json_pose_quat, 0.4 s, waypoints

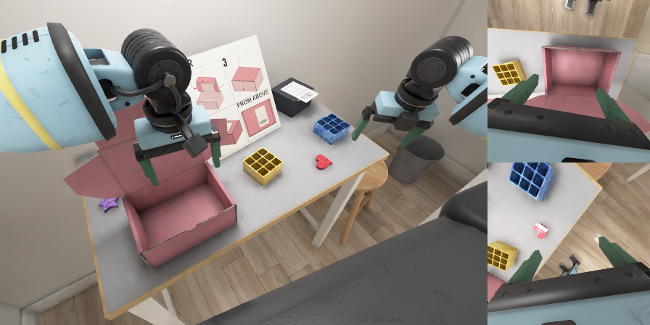R 441 -501 954, 13 -2 -99, -50 -86 -5, 110. L 474 -32 1005, 0 0 -100, 0 100 0, 110. Base. Camera 159 -29 1364, 61 -24 -76, -37 -93 0
{"right": {"position": [0.441, -0.501, 0.954], "rotation": [0.008, -0.963, 0.262, -0.067], "gripper": 0.110}, "left": {"position": [0.474, -0.032, 1.005], "rotation": [0.000, 0.000, -1.000, 0.000], "gripper": 0.110}, "base": [0.000, 0.000, 0.000]}

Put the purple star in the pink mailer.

{"right": {"position": [0.450, -0.494, 0.945], "rotation": [0.007, -0.963, 0.262, -0.068]}, "left": {"position": [0.473, -0.033, 1.006]}}
